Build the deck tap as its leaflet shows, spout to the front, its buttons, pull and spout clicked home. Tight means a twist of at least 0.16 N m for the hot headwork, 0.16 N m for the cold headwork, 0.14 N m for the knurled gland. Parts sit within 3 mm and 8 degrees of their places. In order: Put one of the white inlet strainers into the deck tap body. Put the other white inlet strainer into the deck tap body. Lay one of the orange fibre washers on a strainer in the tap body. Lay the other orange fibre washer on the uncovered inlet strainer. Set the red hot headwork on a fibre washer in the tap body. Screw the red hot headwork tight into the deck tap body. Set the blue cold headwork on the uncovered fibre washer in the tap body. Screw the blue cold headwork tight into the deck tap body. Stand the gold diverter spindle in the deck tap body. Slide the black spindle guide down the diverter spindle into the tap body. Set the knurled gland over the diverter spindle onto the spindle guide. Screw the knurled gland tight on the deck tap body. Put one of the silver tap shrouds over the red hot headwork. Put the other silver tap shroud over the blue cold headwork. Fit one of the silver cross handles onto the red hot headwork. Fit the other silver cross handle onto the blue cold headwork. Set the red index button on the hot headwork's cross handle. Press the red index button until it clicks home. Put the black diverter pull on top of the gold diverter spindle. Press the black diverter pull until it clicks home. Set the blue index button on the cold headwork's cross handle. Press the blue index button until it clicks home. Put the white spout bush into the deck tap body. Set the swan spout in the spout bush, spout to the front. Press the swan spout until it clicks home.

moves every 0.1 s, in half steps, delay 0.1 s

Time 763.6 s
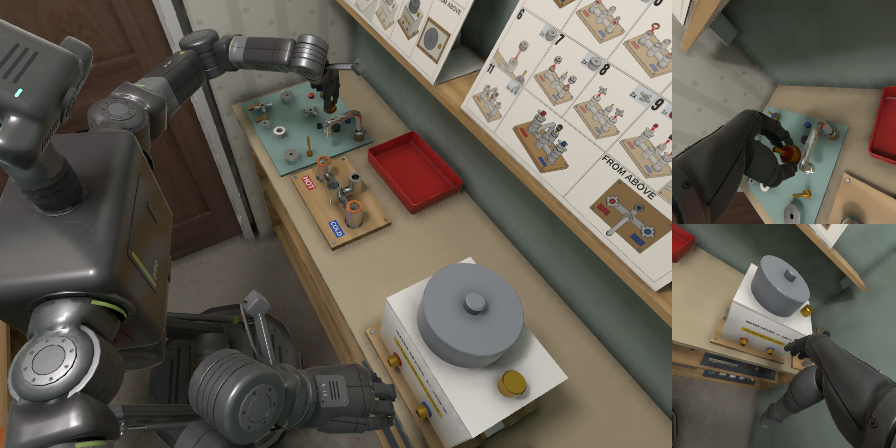C555 R500653280500600500599500517096t515488623i521606624m504606625r487607622l472604602e445628207 L494670463501600500484500401022t515476624i525439625m505439625r490457556l478458551e420639472

L490500447500468500500e540418488
L488502441499464502500e543420483
L489506435499462502500e551428474
L489514428498462501500e557442466
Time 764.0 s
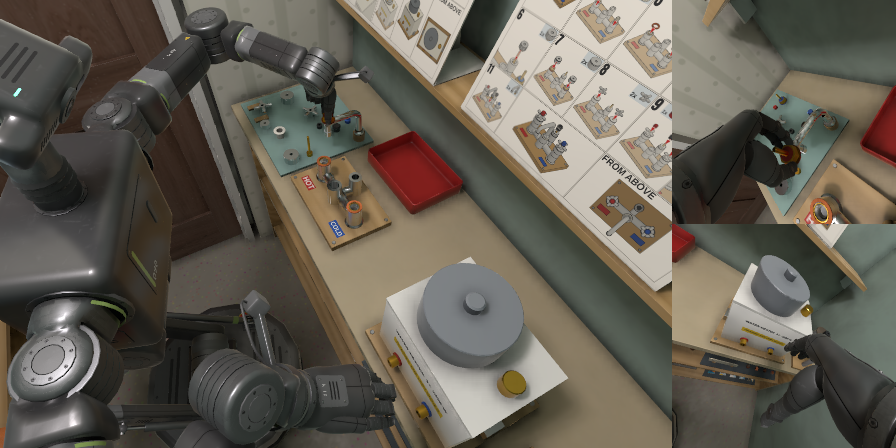C555 R500653280500600500599500517096t515488623i521606624m504606625r487607622l472604602e444628207 L492671452501600500507500400022t515476624i525439625m505439625r490457556l478458551e428624469

L486524421500464500500e560464463
L487534429500474500500e554480465
L490544445499486502500e543484470
L495540468e527482479
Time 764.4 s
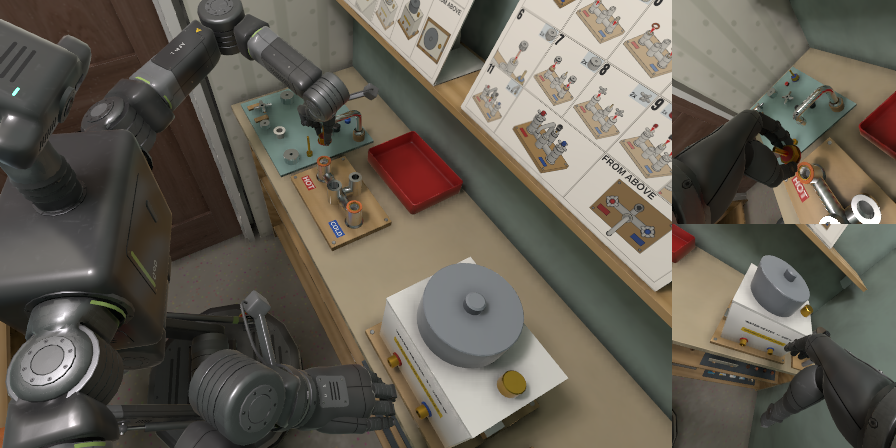C555 R500653280499600500599501517096t515488623i521606624m504606625r487607622l472604602e444627207 L490676437501600501530501405022t515476624i525439625m505439625r490457556l478458551e439616462

L496534487e515490487
L498520499e505496496
L498508501
hold
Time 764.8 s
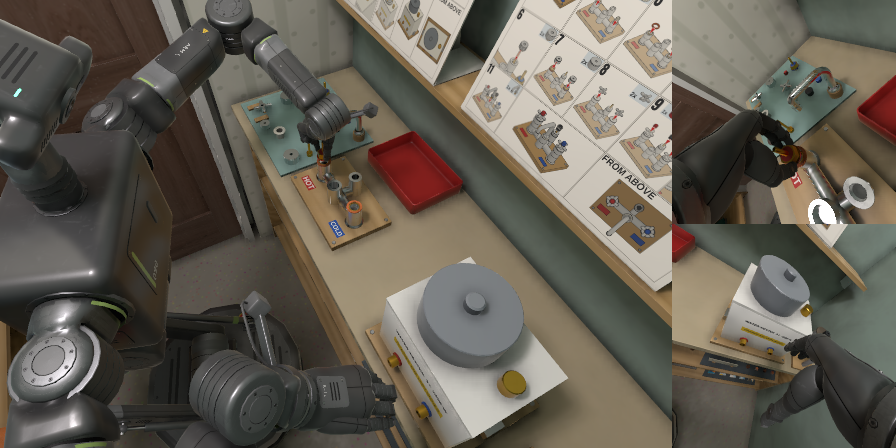C555 R500653280499600500599500517096t515488623i521606624m504606625r487607622l472604602e444628207 L489683433500600500532500405022t515476624i525439625m505439625r490457556l478458551e443614459

hold
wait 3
L499498502
hold
L499498502
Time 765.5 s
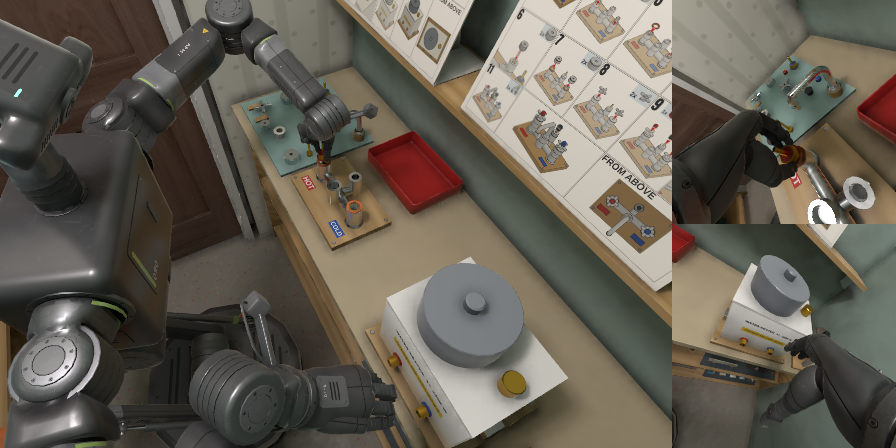C555 R500653280499600500599500517096t515488623i521606624m504606625r487607622l472604602e444628207 L489683433500600500532500405022t515476624i525439625m505439625r490457556l478458551e443614460

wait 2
L499504502
L497508503
L497510503
L499508502
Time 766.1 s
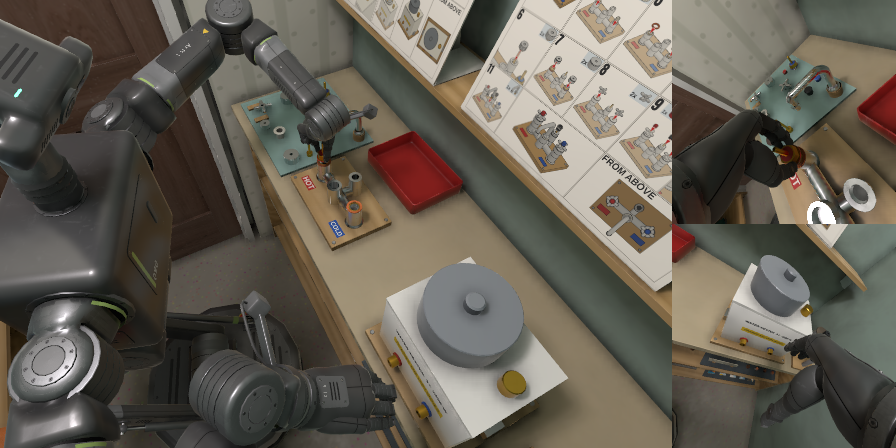C555 R500653280499600500599500517096t515488623i521606624m504606625r487607622l472604602e444628207 L489684434500600500532500405022t515476624i525439625m505439625r490457556l478458551e443614460

L498506501
L498504501
Lt501475493i497512496m501511495
hold
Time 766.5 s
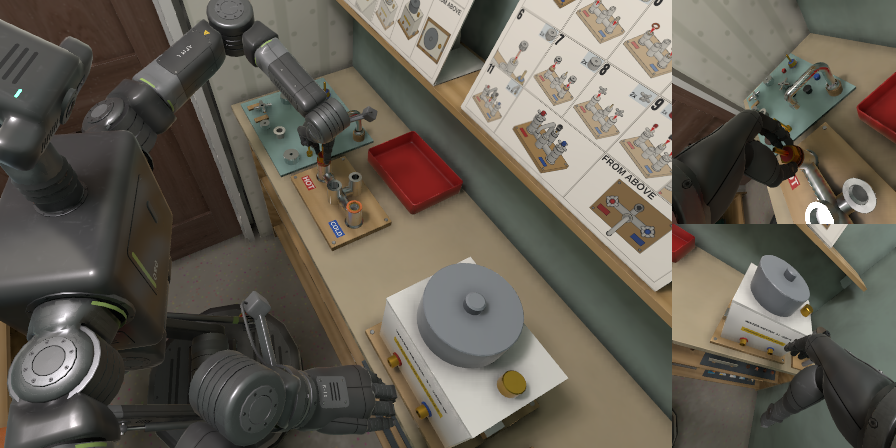C555 R500653280499600500599500517096t515488623i521606624m504606625r487607622l472604602e444628207 L489686434500600500532500405021t515476624i525440625m505440625r490457556l478458551e443615460

hold
L501500502500544500500t501474492i497512495
L501502504499590498500e450490530
L501502504499614498500
L501500502500616500500
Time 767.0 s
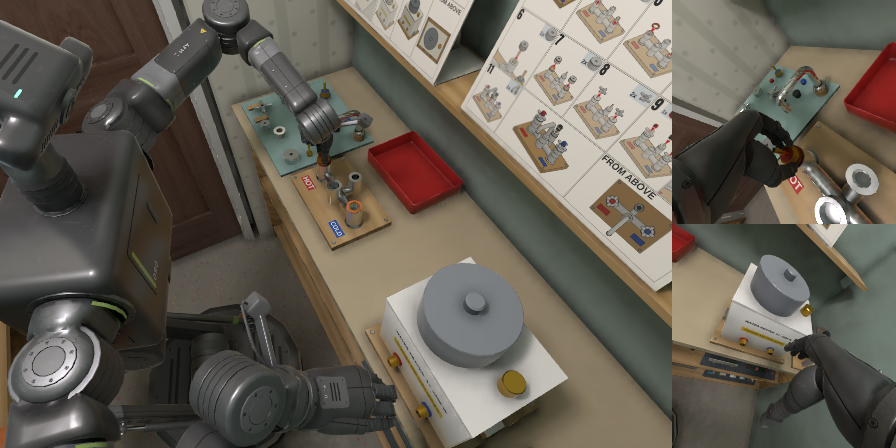C555 R500653280499600500599500517096t515488623i521606624m504606625r487607622l472604602e444628207 L489686434500600500504500400022t515477624i524440625m506440625r490457556l478458551e439614462

L502500501500616500500
L502502499500616500500
L502502499499614498500
L502502499499612498500
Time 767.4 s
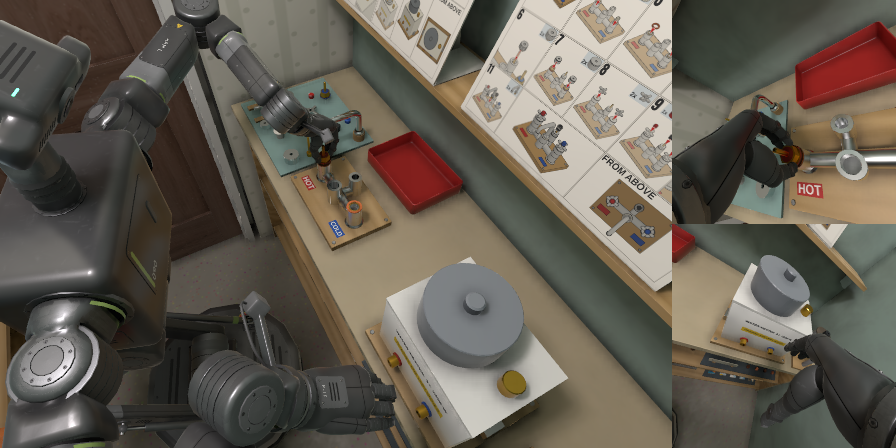C555 R500653280500600500599500517096t515488623i521606624m504606625r487607622l472604602e444627207 L490686434499600500430499429022t515477625i524440625m506440625r490457556l478458551e419617471

L500502500499604498500
L500502500499594498500
L499502498500586500500
L499502498498582501500
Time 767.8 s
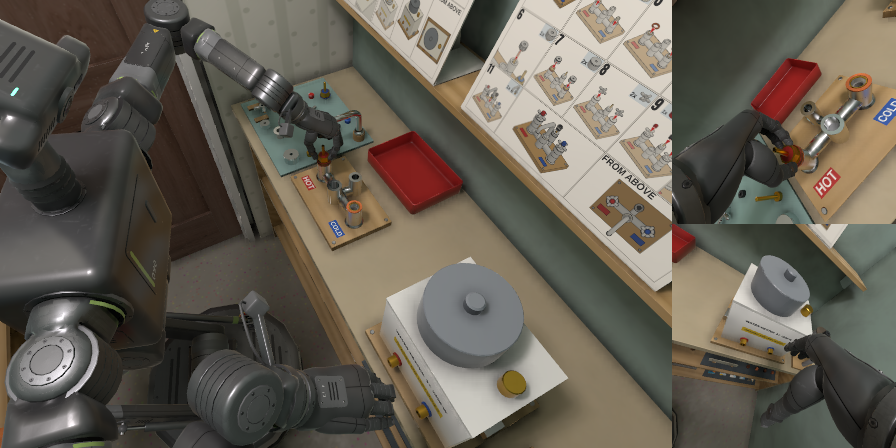C555 R500653280500600500599500517096t515488623i521606624m504606625r487607622l472604602e444627207 L490686433500600501400500500022t515476624i524440625m506439625r490457556l478458551e400624475

L500502500498580501500
L500502500498580499500
L499502498498580499500
L499500498498582501500
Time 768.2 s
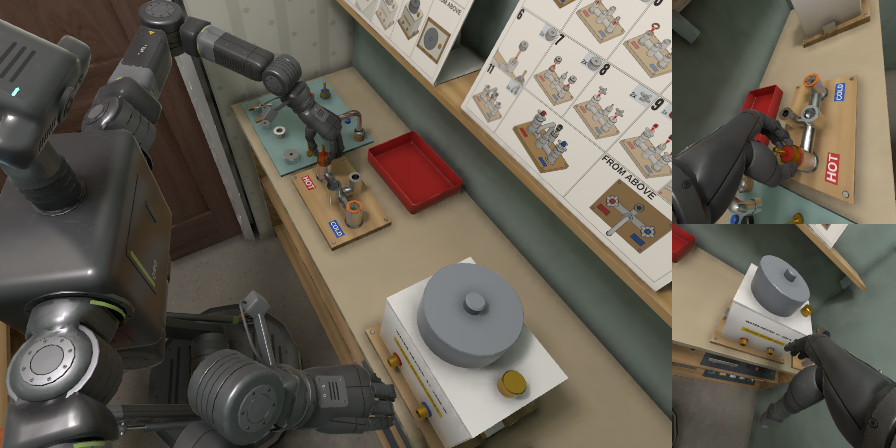C555 R500653280500600500599500517096t515488623i521606624m504606625r487607622l472604602e444627207 L490686433500600501415500553022t515476624i524439625m506439625r490457556l478458551e400625475

Re498500501 L499500498500588500500e549510496
L499500498500602500500
L498500499498612501500
L498500499498616501500
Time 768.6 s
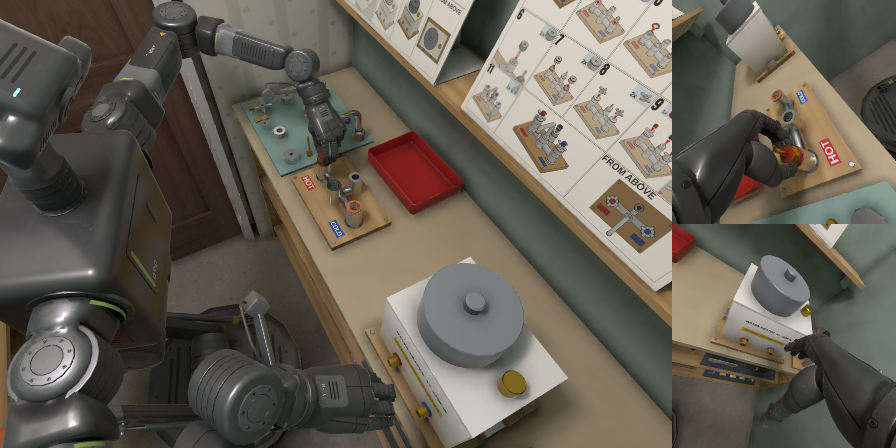C555 R500653280500600500599500517096t515488623i521606624m504606625r487607622l472604602e444627207 L490686433500600501465499594022t515476624i524439625m506439625r490457556l478458551e413626474

L498500499498596501500t501485496i498507498m500507497
L499500498498556501500t500499500i500501500m500501500
Lt500501500i500499500m500499500
Lt499501500i500499500m500498500
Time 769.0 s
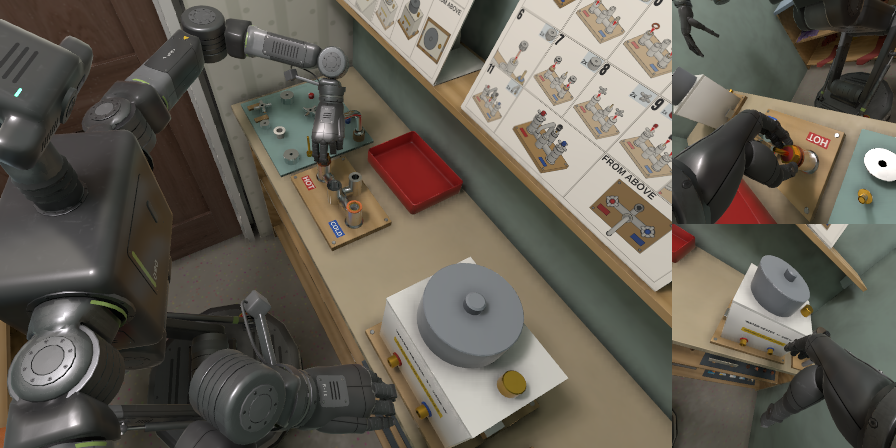C555 R500653280500600500599500517096t515488623i521606624m504606625r487607622l472604602e444627207 L489686432501600499518500598023t516477624i524439625m506439625r490457556l478458551e423626471

Lt499501500i500498500m500497500
Lt499502500i500497500m500497500
Lt500505500i500491500m500491500r500502502l500501502
Lt500503500r500502506l500501503
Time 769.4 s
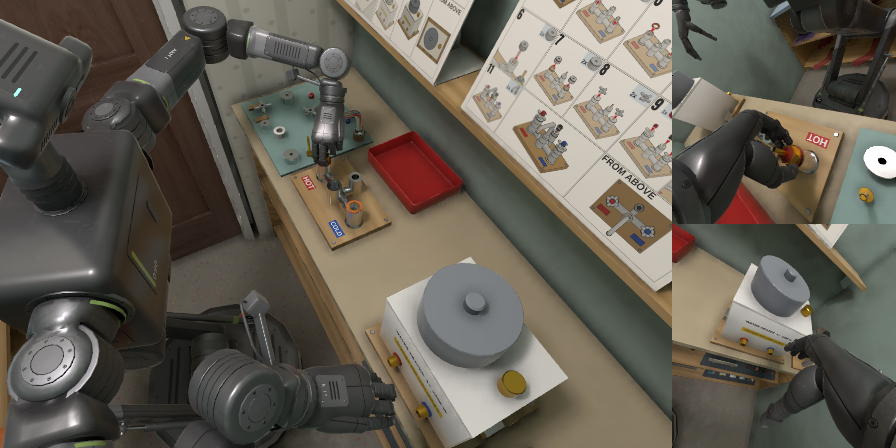C555 R500653280500600500599500517096t515488623i521606624m504606625r487607622l472604602e444627207 L489686432500600499519501598030t515480625i524436625m506435625r490457556l478458551e424626471

Lt500499500r500500505l501503504
L498498501502496499500t500497500m500498500r500501503l501501505
L500498500502464499500t500497500r500500502e467492510
Re500502500 L501498502500424500500i499499500r500500502l500500503
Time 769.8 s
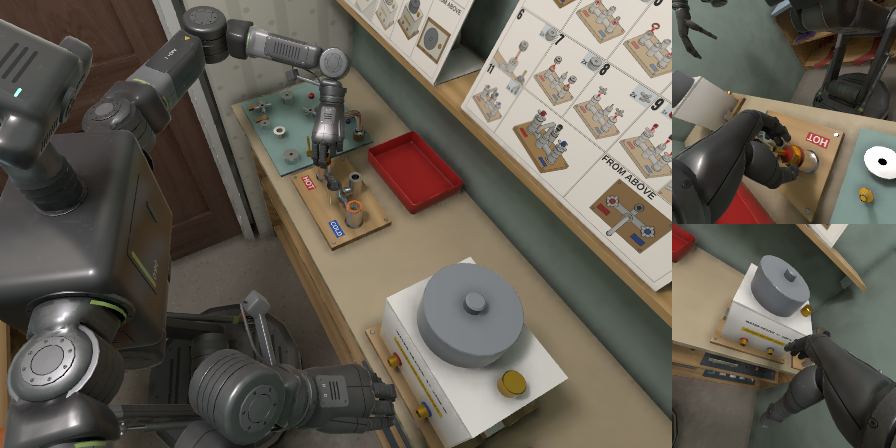C555 R500653280499600500599500517096t515488623i521606624m504606625r487607622l472604602e444627207 L490686432500600500516500599037t515480625i524428625m506428625r490459562l479461557e424626471

L501498502500400500500r500500502
L499500502500394500500r500500502l500500502
L502496501499398498500r500500502
L501498502498406499500
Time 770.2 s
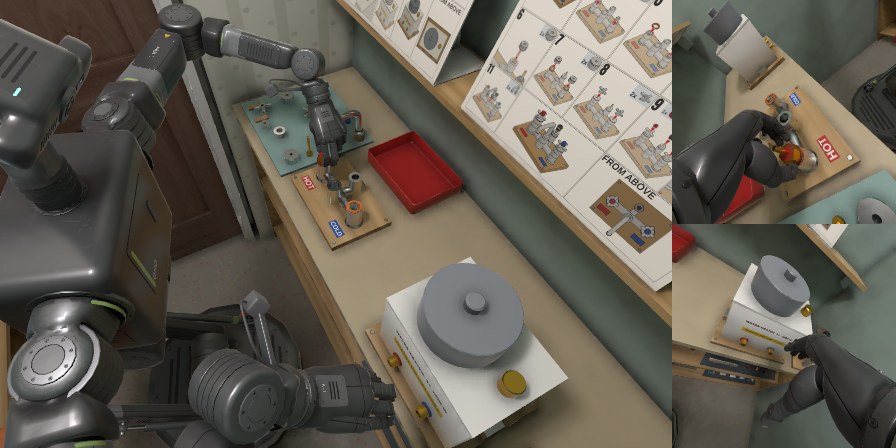C555 R500652280500600500599500517096t515488623i521606624m504606625r487607622l472604602e444628207 L490687433500600501443499582037t515479625i523428625m506428625r490459565l478461559e405627475

L500498500499412498500r500501501
L500498500500416500500
L500498500500420500500
L501498502500420500500e496496501
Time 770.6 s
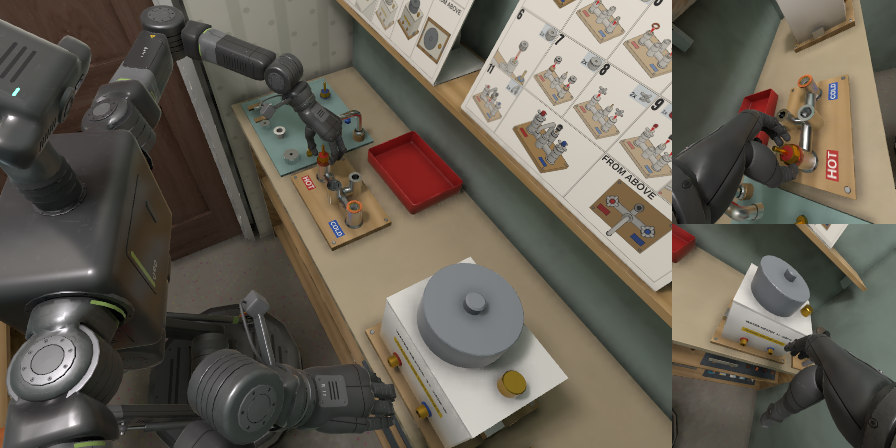C555 R500652280500600500599500517096t515488623i521606624m504606625r487607622l472604602e444628207 L490686433500600500407500536037t515479625i523428625m506428625r490460566l478461560e398628476

L501498502500418500500
L502498501500414500500
L501500502500408500500e551486497
L501498502500402500500
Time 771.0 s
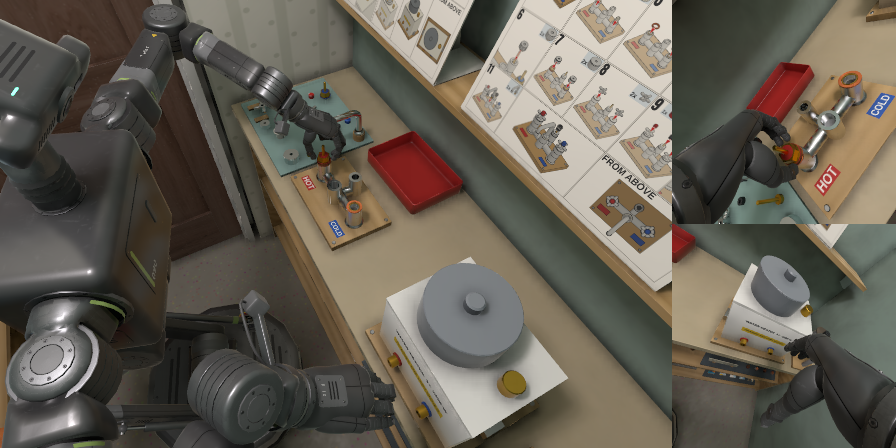C555 R500652280500600500599500517096t515488623i521606624m504606625r487607622l472604602e444627207 L490686433500600500401499486037t515479625i523428625m506428625r490460566l478461560e400627476

L501498502502396499500
L500500500502394499500
L500500500502394501500
L500498500501392502500t500496500i500504500m500503500e611490458
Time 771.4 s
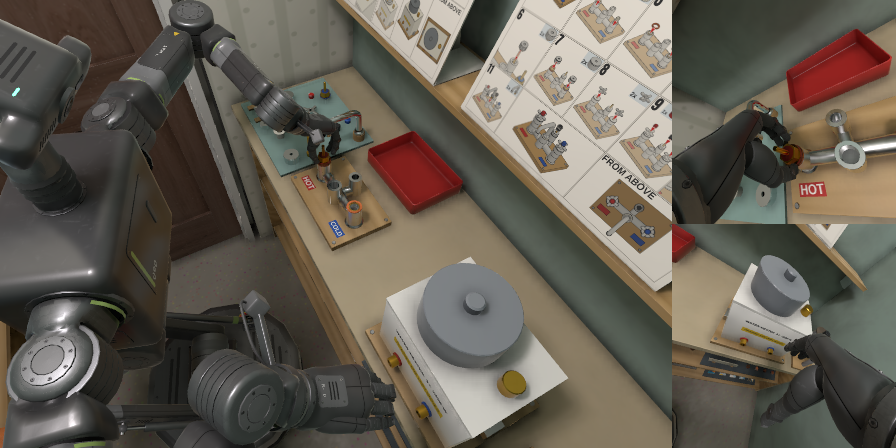C555 R500653280500600500599500517096t515488623i521606624m504606625r487607622l472604602e444628207 L489686434501600499442500419037t515479625i523428625m506428625r490460566l478461560e422624471

L500498500501392502500t500494500i500505500m500505500
L499498498501402502500t500494500i500505500e582492459
L498500499501438504500t501499500i500505500m500505500
Li500505500m500505500
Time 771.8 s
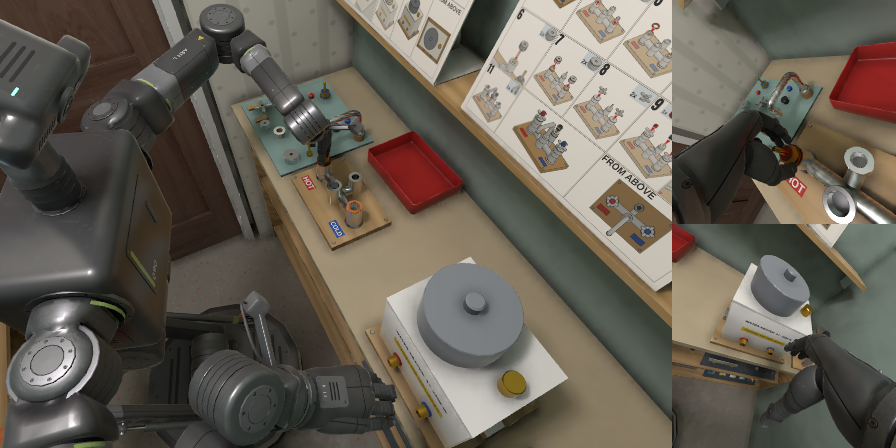C555 R500653280499600500599500517096t515488623i521606624m504606625r487607622l472604602e444627207 L490686433502600500498500400028t515476625i523433625m506433625r490460566l478461560e436623465

Li500505500m500505500
Li500506500m500505500
Lt500492498i500503499m500502499
L499500498498510501500t501484497i499505498m500504498r500499498l500500497
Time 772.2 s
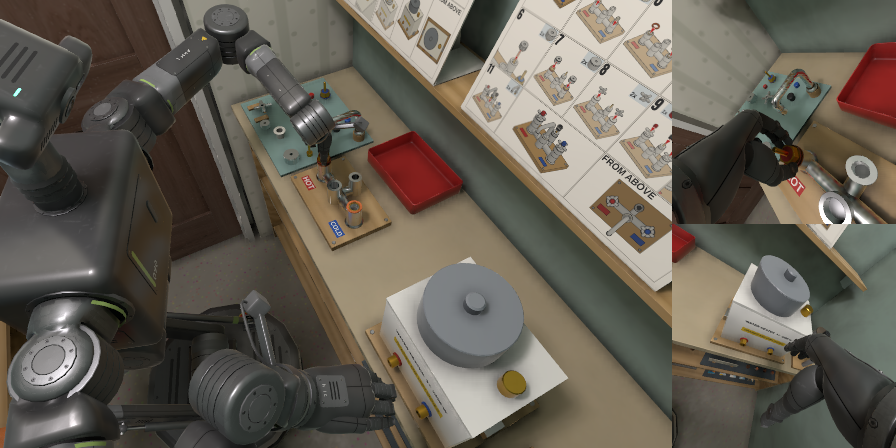C555 R500653280500600500599500517096t515488623i521606624m504606625r487607622l472604602e444628207 L489686434500600500503500400025t515477625i524437626m506437626r490460566l478461560e438623464

L499500498498546501500t501478494i499508497m499507496r500500497l501500497
L498498501500584500500t501478494i498510497m499510496e437494534
L499498502499606498500t501478493i498512496m499512495r500500497l501499498
L499498502499612498500t501477492i498512496m500512495l501500498
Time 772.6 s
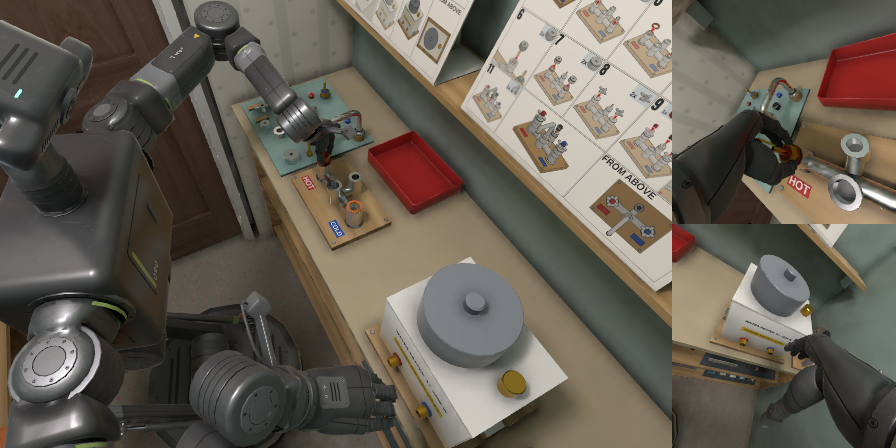C555 R500653280499600500599501517096t515488623i521606624m504606625r487607622l472604602e444628207 L490686433500600500465500406021t516473624i524437625m506437625r491460563l479461557e432622467

L499500502500612500500t501474491i498513495m500513495r500500497l500500498e388508536
L499498502500610500500m500512495r499500497l500500498
L498498501499604498500t500474491l500500498
L499500502499600498500r500499497l500499498
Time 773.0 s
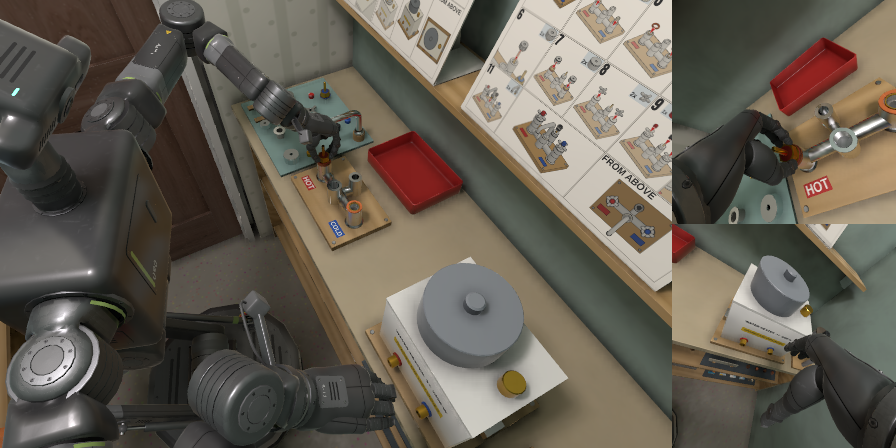C555 R500652280500600500599500517096t515488623i521606624m504606625r487607622l472604602e444627207 L490686433499600500409499458020t517473624i524438625m506437625r490460559l479460554e411624474

L499500502499592498500
L499498502498584499500
L499500502498580499500t499475492r499499499l500499499
L499498502498580499500
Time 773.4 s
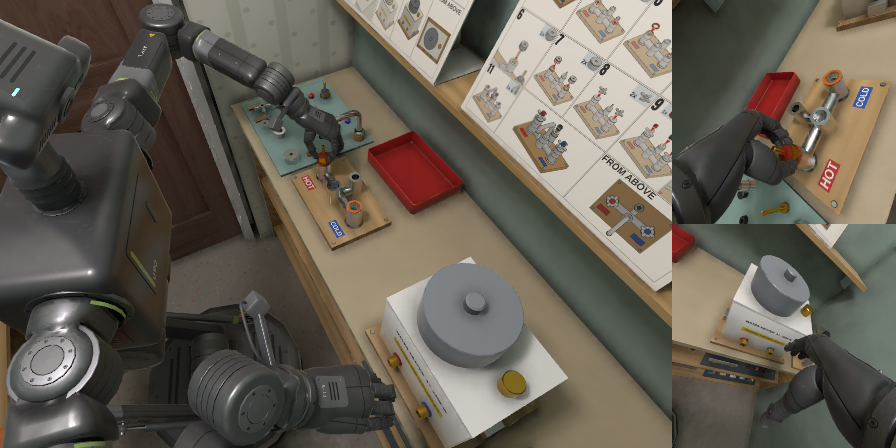C555 R500653280500600500599500517096t515488623i521606624m504606625r487607622l472604602e444627207 L489686433500600500402499519020t517472624i524438625m506437625r490459557l479459552e398627476

L501498502500578500500
L501498502500580500500m500513494r500498499l500500499
L501498502498586501500e544486499
L501498502498592501500
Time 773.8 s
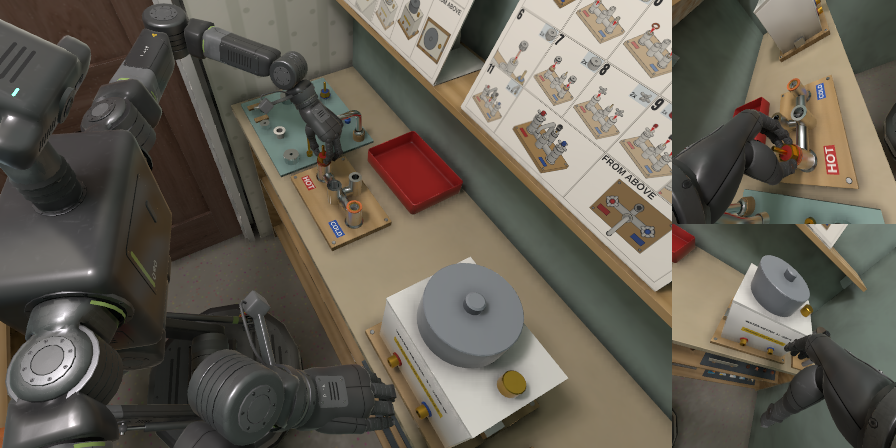C555 R500653280500600500599500517096t515488623i521606624m504606625r487607622l472604602e444627207 L489687433500600501427499568020t516472624i524437625m506436625r490457556l478458551e400627475

L501498502498598501500
L501498502498602501500t499479493i498512496m499512495
L501498502498576501500t500491498i499505499m500505499
L502498501498538501500t500501500i500499500m501500500
